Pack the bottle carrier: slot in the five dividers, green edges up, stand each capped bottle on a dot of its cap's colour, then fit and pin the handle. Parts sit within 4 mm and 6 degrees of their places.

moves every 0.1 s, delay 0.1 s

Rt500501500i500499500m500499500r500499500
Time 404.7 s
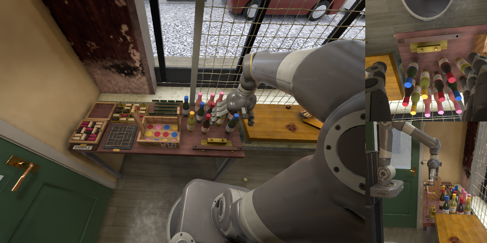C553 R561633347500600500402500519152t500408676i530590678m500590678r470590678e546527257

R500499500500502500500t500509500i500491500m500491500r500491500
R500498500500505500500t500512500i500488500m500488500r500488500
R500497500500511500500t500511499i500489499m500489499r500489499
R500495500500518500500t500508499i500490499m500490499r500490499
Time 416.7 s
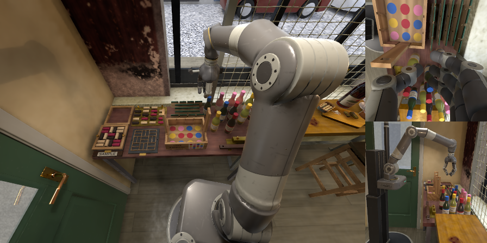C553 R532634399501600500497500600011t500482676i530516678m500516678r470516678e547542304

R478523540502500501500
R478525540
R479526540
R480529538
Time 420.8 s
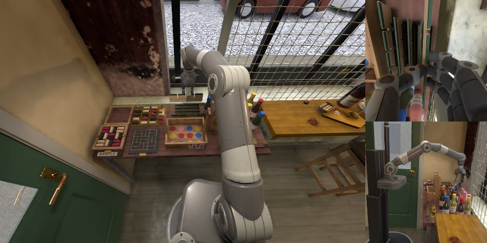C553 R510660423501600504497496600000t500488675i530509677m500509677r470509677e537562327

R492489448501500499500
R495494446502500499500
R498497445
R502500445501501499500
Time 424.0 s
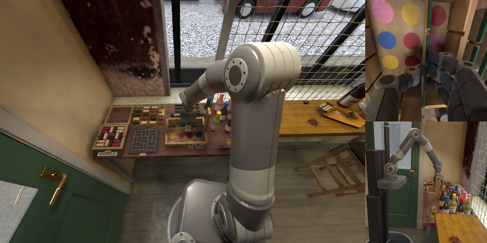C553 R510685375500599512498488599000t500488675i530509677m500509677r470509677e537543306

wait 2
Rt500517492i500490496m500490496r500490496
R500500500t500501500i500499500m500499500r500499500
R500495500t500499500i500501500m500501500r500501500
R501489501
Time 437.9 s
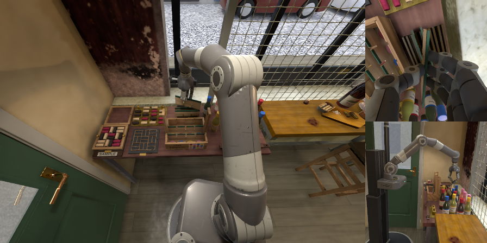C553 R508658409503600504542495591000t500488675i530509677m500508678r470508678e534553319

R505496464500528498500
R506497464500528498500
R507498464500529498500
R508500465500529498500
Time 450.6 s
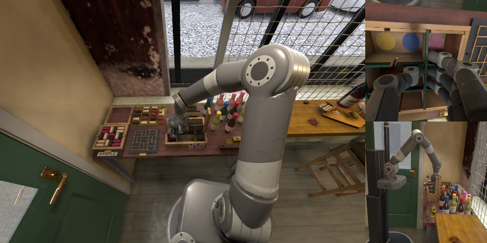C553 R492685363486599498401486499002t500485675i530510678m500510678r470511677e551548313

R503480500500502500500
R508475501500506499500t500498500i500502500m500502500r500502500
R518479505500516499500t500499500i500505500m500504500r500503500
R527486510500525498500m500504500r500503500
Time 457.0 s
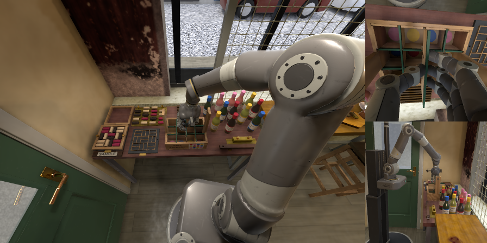C553 R507666363488599504401488496000t500489675i530509678m500509678r470509678e552535292

R500505498
R501504499499500500500
R501506500497500500500
R500509502496500500500
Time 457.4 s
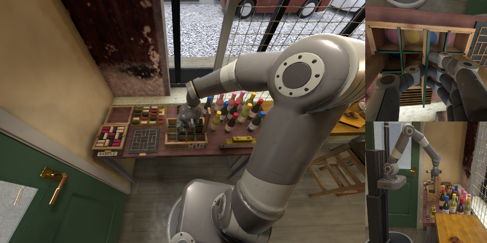C553 R508668363487599502401487496000t500489675i530509678m500509677r470509678e553536295

R500513502
R500516501498500500500
R500522500
R500528500
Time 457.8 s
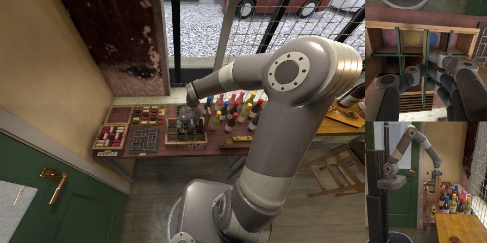C553 R507675364487599499401487497000t500489675i530510678m500509677r470509678e554540302

R500527500
R500523500
R501518500
R500513500
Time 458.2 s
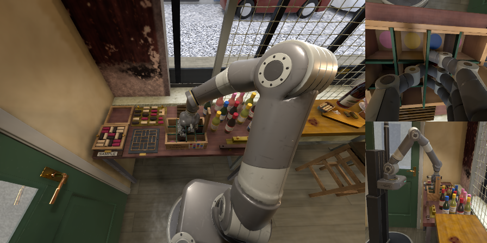C553 R507684363487599498401487497000t500489675i530510678m500510677r470509678e554544308

R500508500
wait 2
Rt500524487i500484493m500486494r500484493
R501500501t500509496i500494498m500495498r500494498
R501495500t500499500i500501500m500501500r500501500
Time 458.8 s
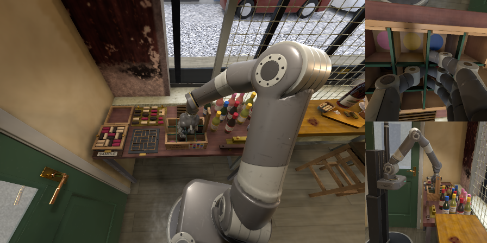C553 R507686363487599499401487497000t500489675i530510678m500510677r470509678e554545308

R501488500t500498500i500502500m500502500r500502500
R501475500t500497500i500503500m500503500r500503500
R501463500i500502499
R503453501i500502500r500503500
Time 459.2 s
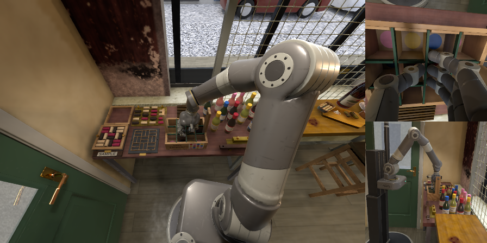C553 R508678363487599499401487497004t500486675i530513678m500513678r470512678e554540301

R506449502t500498500i500502500m500502500r500503500
R510447504
R514447505
R517448507
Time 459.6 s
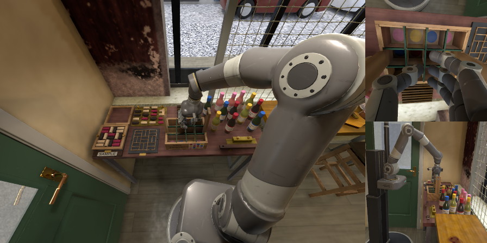C553 R511655365487599499401487497007t500484675i530515678m500515678r470515678e553533287

R520451508t500499501
R520457508
R518464507
R512475505
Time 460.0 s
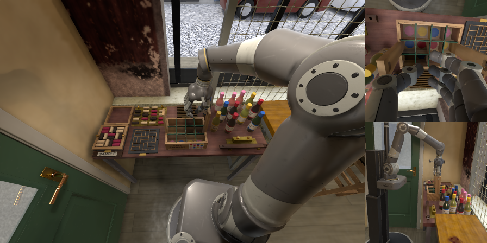C553 R519634368487599499401487497009t500483676i530515678m500515678r470515678e552530279

R508485503
hold
hold
R500500500
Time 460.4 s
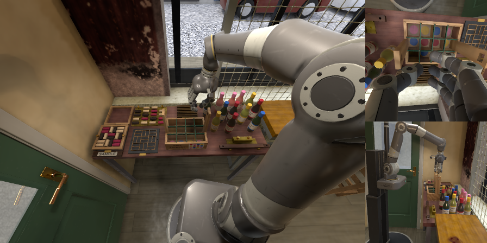C553 R522629369487599498401487497009t500483676i530515678m500515678r470515678e552530278

hold
Rt500499500i500501500m500501501r500501500
Rt500489504i500516505m500511504r500516504
Rt500465508i500550506m500535507r500553505
Rt500445504i500576496m500559503r500581494
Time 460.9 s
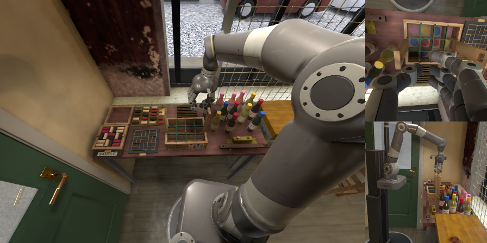C553 R522629369487599498401487497021t500477678i530524681m500521681r470525681e552530278

Rt500438496i500582480m500561496r500585477
Rt500456493i500554480m500542493r500550480
Ri500527486r500522487
Rt500488496i500516489r500512491
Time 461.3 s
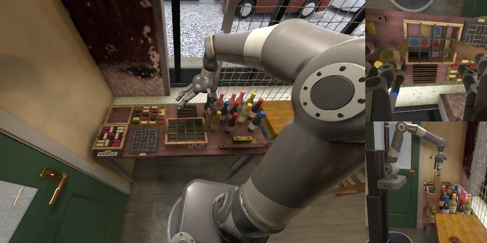C553 R522629369487599498401487497147t500416679i530611667m500586680r470612666e552530278

Ri500511491
R500499500t500500498m500497499r500509494
R500495500t500510499m500489500
R501490500500501500500t500510499m500489499
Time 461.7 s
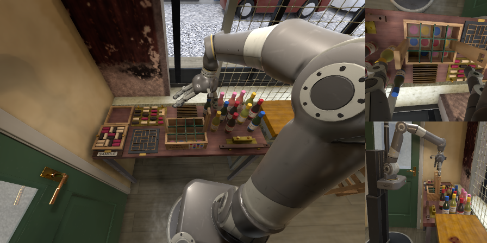C553 R522628369487599498401487497152t500411677i530624658m500587678r470623658e552530277

R504487501500504500500t500510499m500489499
R506486502500506500500t500508500m500489500
R510490504500510500500t500507500m500488500
R513496505500513499500t500506500m500488500
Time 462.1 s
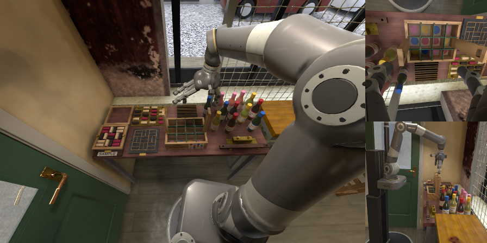C553 R524623369487599500401487504125t500424676i530624657m500572678r470625657e551529275

R515502505500515499500t500507500m500488500
R516506505500516500500t500507499m500488500
R516509505500516500500t500508499m500488500
R516511505500516499500t500508499m500488500
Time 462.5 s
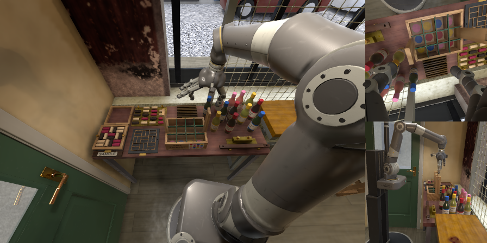C553 R531624372488599502405488527102t500432676i530624657m500556678r470625657e552530276

R515513505500515499500t500509500m500488500
R515514505501515499500t500509500m500488500
R516515505501516500500t500510500m500488500
R516515505500516500500t500510500m500488500
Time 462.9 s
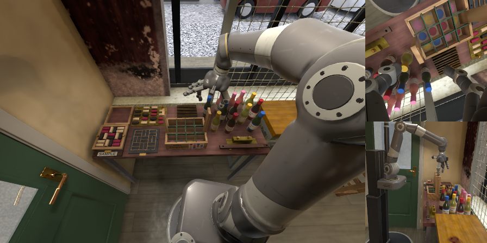C553 R538630374490599505414488550078t500441676i530624657m500542678r470625657e554530277

R516516506500516499500t500510500m500495500
R515516506500515499500t500512500m500495500
R515515505500515500500t500512500
R516516505501516500500t500512500
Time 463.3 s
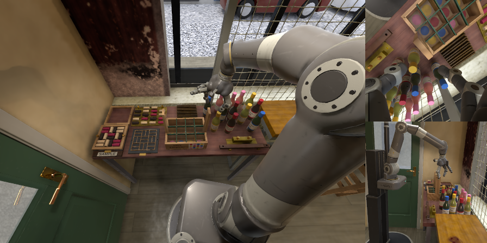C553 R545637377492599507429489569057t500453676i530624657m500533678r470625657e556531281

R516516505501516499500t500507500
R515516505500516499500t500508498i500498502m500485496r500497503
R515516505500516499500t500503500i500501500m500499500r500500501
R515515506500515500500t500504499i500501500m500497499
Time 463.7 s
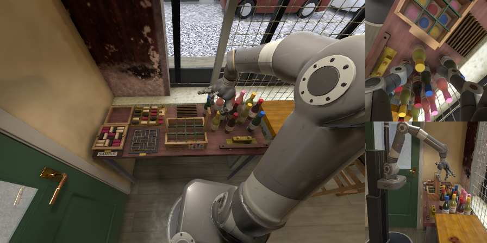C553 R552644379494599509449490585038t500463675i530624658m500525676r470624658e558533284

R512512504500511500500t500503501m500507502r500501499
R508508503500508500500t500502501
R504504501
hold
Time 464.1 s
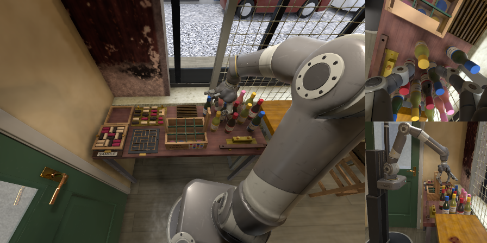C553 R557649381496599509463490592041t500466676i530624657m500530678r470623658e559534287

R500500500500500499500r500502498
hold
R500500500
hold
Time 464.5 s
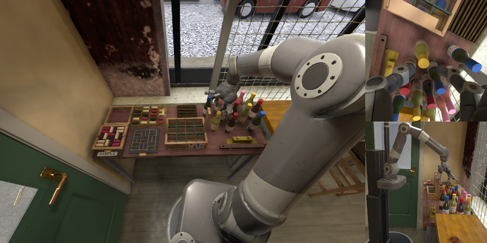C553 R557649381497600509463490592042t500466676i530624657m500531678r470623659e559534287

R500504500
R499509500t500505500m500496500r500502498
R499515499m500495500
R500519499t500505500m500495500
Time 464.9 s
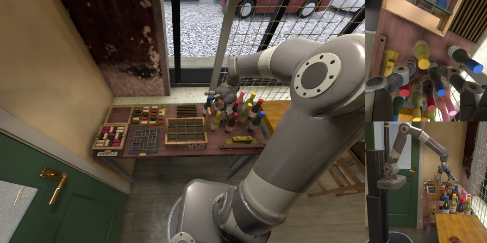C553 R557652381497600509463490592038t500468676i530625657m500529678r470623659e560535289

R500517500t500505500m500495500
R499512500t500505500m500495500
Rt500505500m500495500
Rt500499500m500495500
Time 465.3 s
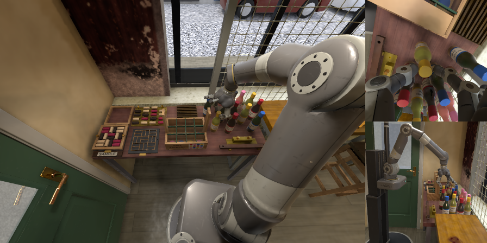C553 R556659381497600509463490592026t500473676i530624657m500523678r470622659e560536291

Rt500501499m500498499
R501500500t500515494i500496503m500479491r500500499
Rt500529487i500493506m500461479r500497502
Rt500537481i500492506m500450468r500494505
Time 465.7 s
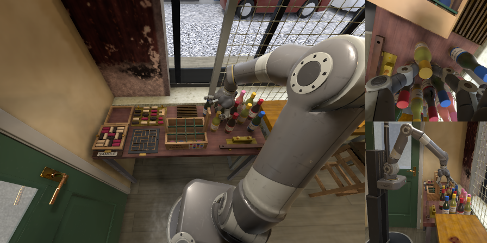C553 R557659381497600509463490592021t500475675i530621660m500520677r470618663e560536291

Rt500536482i500492506r500494504
Ri500492506r500495503
R500498500i500492505r500496502
R500497500i500492505
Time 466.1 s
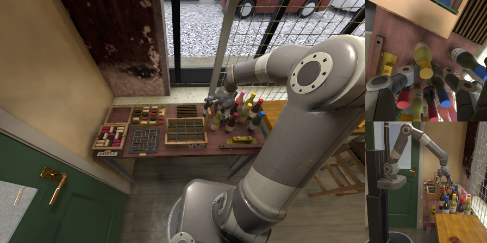C553 R557659381497600509463490592020t500476675i530611667m500520677r470606672e560536291

Ri500492505r500503498
Ri500492504r500504497
Ri500492504
Ri500493504
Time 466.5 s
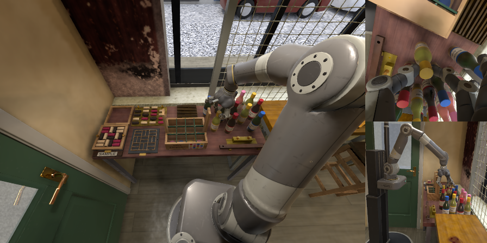C553 R557659381497600509463490592020t500476675i530601672m500520677r470603673e560536291

R500496500
R500491500i500495503
R499483500
R498472500
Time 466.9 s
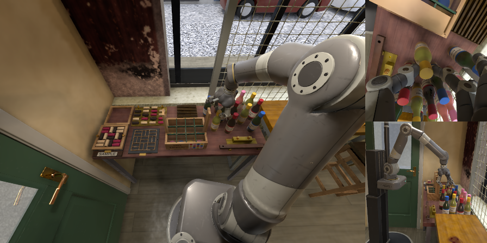C553 R557655381497599509463490592020t500476675i530595676m500520677r470602674e560535289

R493463501
R486457504500501500500
R476459507
R466465509500501500500
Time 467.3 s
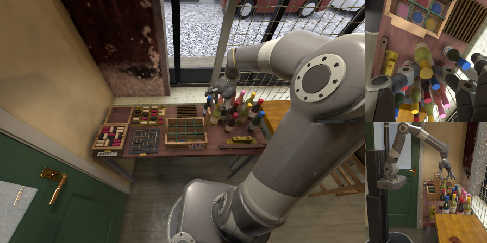C553 R550638383497599510464490593020t500476675i530595676m500520677r470602674e555532284

R459473508
R454480506500502500500
R451487503
R450492500500501501500
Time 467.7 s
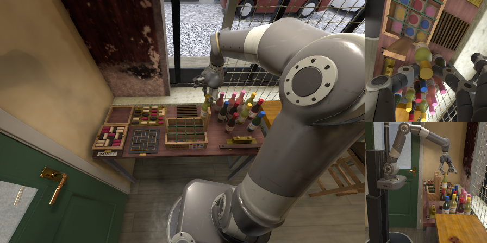C553 R530628385497599510466490593020t500476675i530595676m500520677r470602674e551532285

R450495494500502501500
R451496489e492500501
R452497484500501500500
R453498481500502500500
